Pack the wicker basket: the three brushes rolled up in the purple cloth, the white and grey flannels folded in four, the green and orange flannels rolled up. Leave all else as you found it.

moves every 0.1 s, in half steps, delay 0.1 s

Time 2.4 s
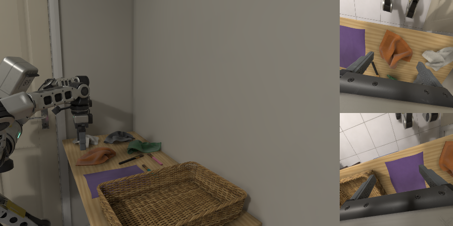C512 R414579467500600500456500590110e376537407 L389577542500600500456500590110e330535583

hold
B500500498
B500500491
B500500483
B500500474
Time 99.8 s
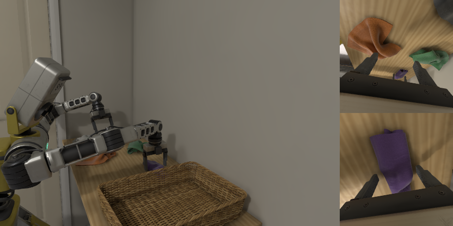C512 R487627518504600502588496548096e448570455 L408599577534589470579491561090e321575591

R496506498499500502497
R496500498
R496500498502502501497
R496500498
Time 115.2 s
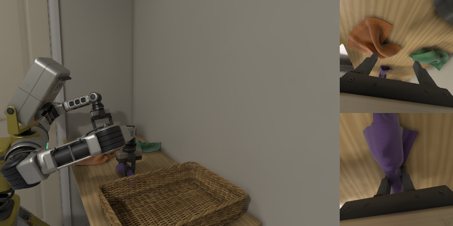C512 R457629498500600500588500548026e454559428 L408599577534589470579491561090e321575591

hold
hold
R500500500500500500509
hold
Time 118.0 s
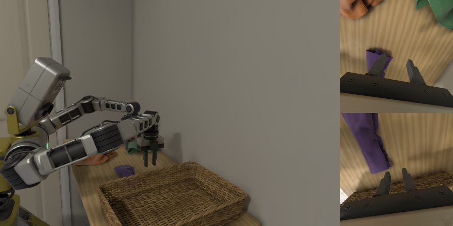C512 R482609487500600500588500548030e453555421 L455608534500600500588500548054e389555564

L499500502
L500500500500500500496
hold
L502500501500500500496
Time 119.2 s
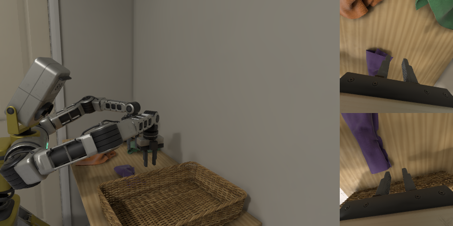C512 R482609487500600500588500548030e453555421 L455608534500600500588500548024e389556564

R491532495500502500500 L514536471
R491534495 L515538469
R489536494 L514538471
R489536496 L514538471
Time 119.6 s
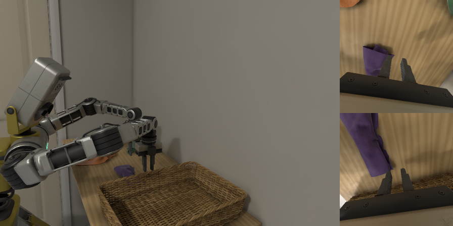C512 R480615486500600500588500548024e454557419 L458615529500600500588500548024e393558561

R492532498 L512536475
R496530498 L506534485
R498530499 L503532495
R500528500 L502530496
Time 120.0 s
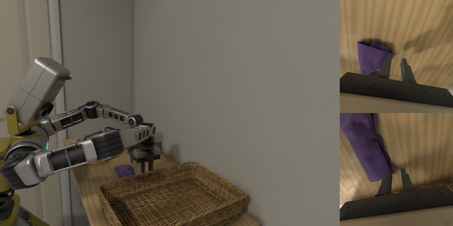C512 R479623485500600500588500548024e455560418 L460623524500600500588500548024e396562558

R500524500 L500526496
R498518499 L497518496
R498512499 L496510498
R498510499 L494508499e497494501
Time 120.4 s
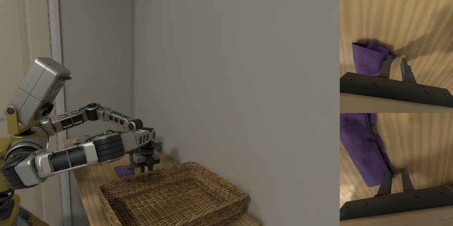C512 R478627485500600500588500548024e456562418 L460628524500600500588500548024e397564558

R500508500e498496499
R500504500 L498502499
hold
hold
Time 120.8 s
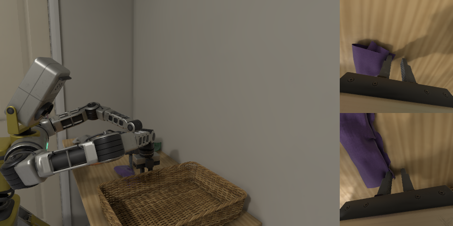C512 R478629485500600500588500548024e455562418 L459629523500600500588500548024e397563558

hold
L498492504
R498500499500500500488 L494484506
R495500497 L491488504
R491500495501498498485 L491498504
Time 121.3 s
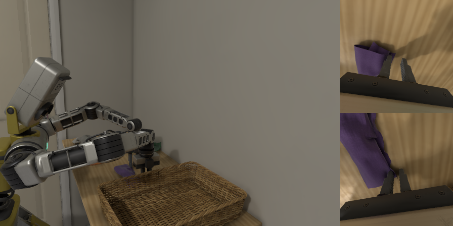C512 R478629485500600500588500548012e455562418 L458627524500600500588500548024e396563559

R493500496 L495504502
R495500497500500500500 L497508501
R496500498 L500510500
R496500498 L500510500
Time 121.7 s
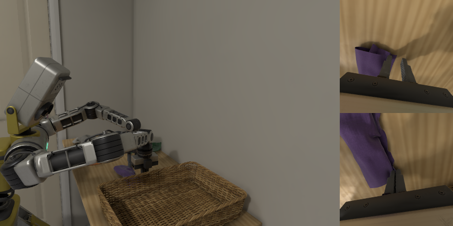C512 R477629484501600500588499548002e455561416 L457628524500600500588500548024e395563560

R496500498
hold
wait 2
L500502500
L500504500
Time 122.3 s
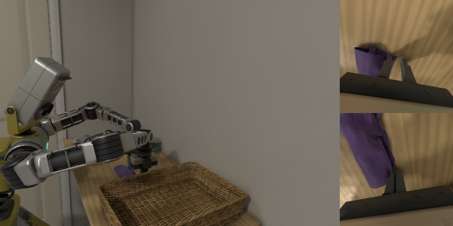C512 R476629484501600500588499548002e455561416 L457629524500600500588500548024e396563560

L500506500
L500506500
L500508500
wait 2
L500506500
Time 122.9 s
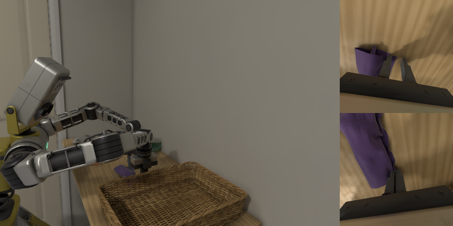C512 R476629484501600500588499548002e455561416 L457629524500600500588500548024e396564560

L499506502500500500495
L497506501
L498506499501500498495
L498506499
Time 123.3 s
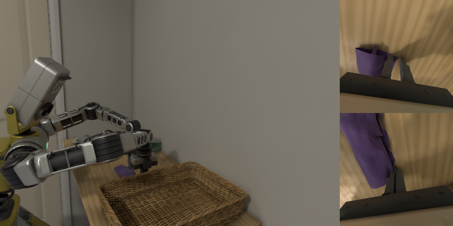C512 R476629484501600500588499548002e455561416 L457629524500600500588500548015e396564560

L497508501500500500495
L496508500
L496506500
L496508500
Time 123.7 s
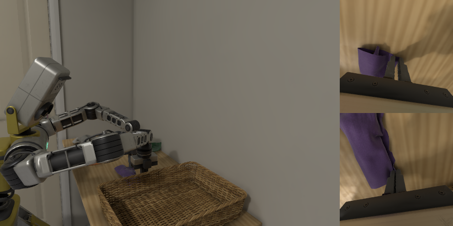C512 R476629484501600500588499548002e455561416 L456629524500600500588500548009e395564561

L496508498502500501491
L495508497
hold
hold
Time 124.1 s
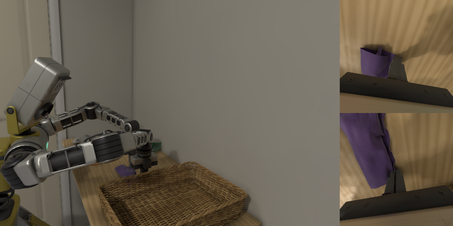C512 R476629484501600500588499548002e455561416 L456629524500600501588499548000e395563561

hold
hold
L496506498
hold
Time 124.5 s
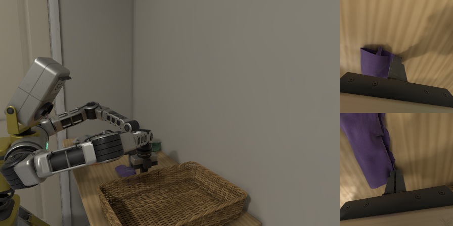C512 R476629484501600500588499548002e455561416 L456629524500600501588499548000e395563561

hold
hold
hold
hold
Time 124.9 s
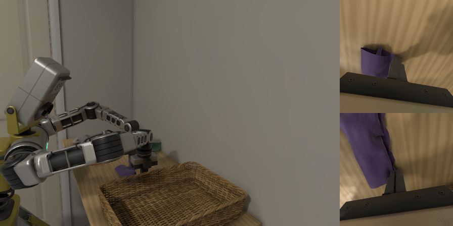C512 R476629484501600500588499548002e455561416 L456629524500600501588499548000e395563561

hold
hold
hold
hold
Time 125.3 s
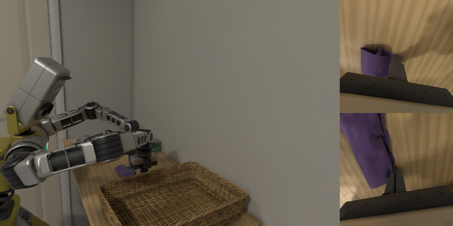C512 R476629484501600500588499548002e455561416 L456629524500600501588499548000e395563561

hold
hold
hold
hold
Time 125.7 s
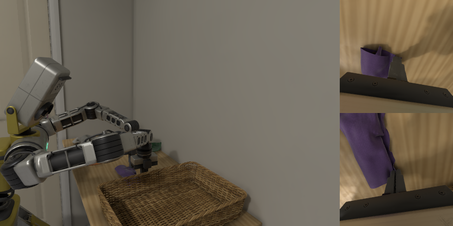C512 R476629484501600500588499548002e455561416 L456629524500600501588499548000e395563561

R502500501 L499506502499500502530
R505496503 L499494502
R509492505 L500482504
R512488507501500503500 L502474505498500499500
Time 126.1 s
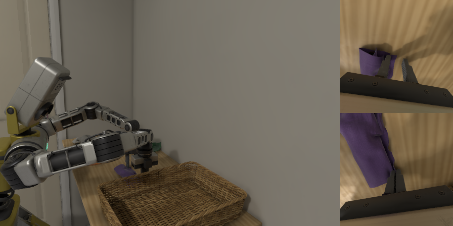C512 R477628484501600500588500548002e455561416 L456628524500600500588500548030e395563561

R512486507 L502470508498500499510
R512480502 L505466521
R513470498 L506460531
R514466499 L506458535
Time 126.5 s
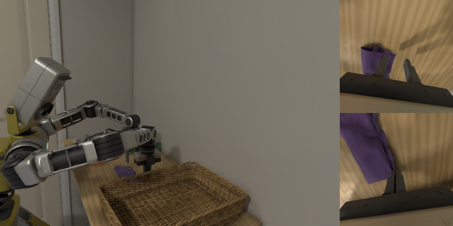C512 R480624485499600500588500548002e455561418 L456621527500600499588500548040e393561562

R511466497 L506460535
R498468492500500496500 L504476523
R484470487501500494500
R479470484504500493500 L500500500
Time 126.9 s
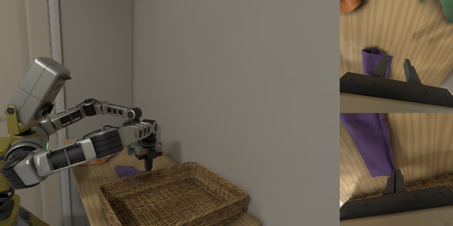C512 R480617484501600501588498548002e454558417 L457615533500600499588500548040e392559563

R478470486504500493500
R478470486504500493500
R478472486503500495500
R487482491
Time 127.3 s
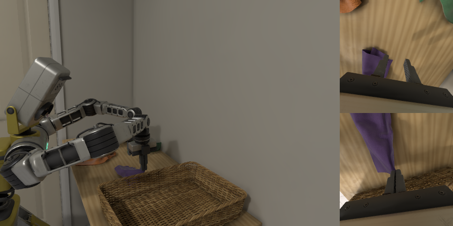C512 R476610481507600504587492548002e452554410 L457615533500600499588500548040e392559563

hold
hold
R500502500
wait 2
R498498499
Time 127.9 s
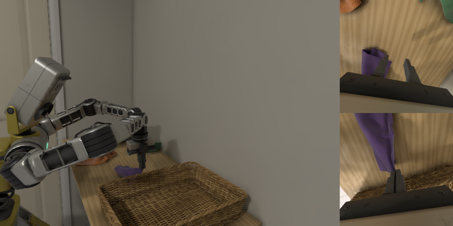C512 R475609480507600504587492548002e451553408 L457615533500600499588500548040e392559563

R488490493501500498500
R478480486e488484480
R475474484501500498500
R475474484501500498500
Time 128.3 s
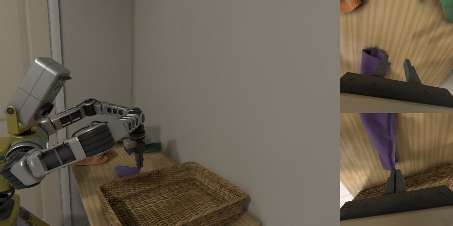C512 R471606478508600505587491548002e450552406 L457615533500600499588500548040e392559563

R475476484
R473478483501500498500
R469484481
R466492479
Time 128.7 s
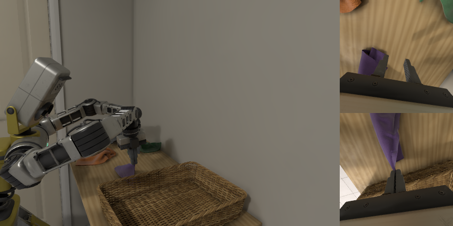C512 R465601474510599505587489548002e448549401 L457615533500600499588500548040e392559563

R463498480
R463498480
R463496480
R466498479e487494479 L496498498
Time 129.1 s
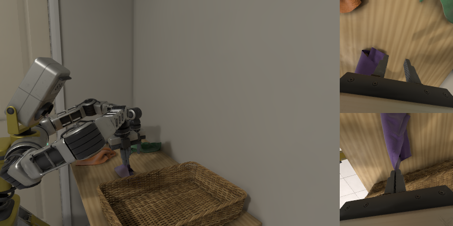C512 R458600469510599505587489548002e446549395 L457615533500600499588500548040e392559563

R465508481499500502500 L480494496e487486507
R467516482498500504500 L462490490
R467520482498500504500 L451490489
R467520482 L449490488502500501500
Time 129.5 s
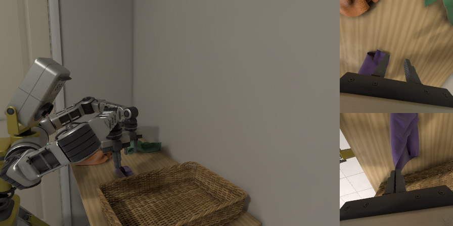C512 R450602465508600505587490548002e444549391 L452613532500600500588500548040e389557565

R467520482498500504500 L450488486
R470518484 L455490487
R481512489 L473494494
L491498500
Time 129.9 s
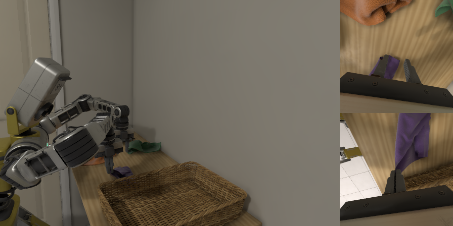C512 R443606461507600504587492548002e443551388 L442611529500600500588500548040e383554570

hold
hold
hold
hold
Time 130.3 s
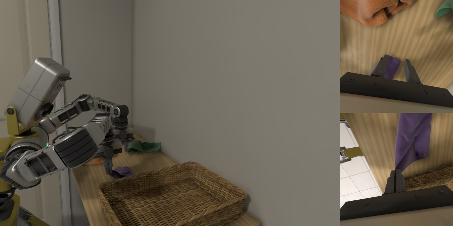C512 R443606461507600504587493548002e443551387 L441611529500600500588500548040e382554570

L508502486497514501482e508500493
L514502474493528501500e516504488
R500502500 L516504470491534500500e518508487
L516504470494534499500
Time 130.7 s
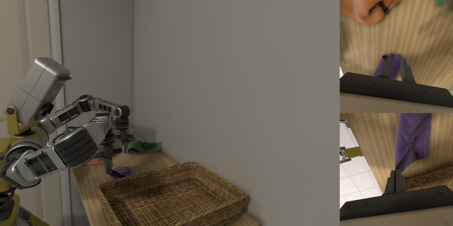C512 R443606461507600504587493548002e443551387 L443611526499600497593502536022e384555569

L518502471494534499500
L516502470493534501500
L515504472491532500500
L515504472491532500500
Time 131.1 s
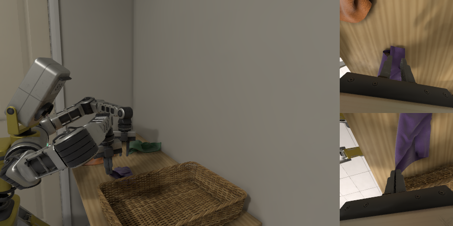C512 R443607461507600504587493548002e443551387 L447612519498600492599503511022e389557565

L517504473493532501500
L518504471493534501500
L516502470494534499500
L515502472492532498500e518508480
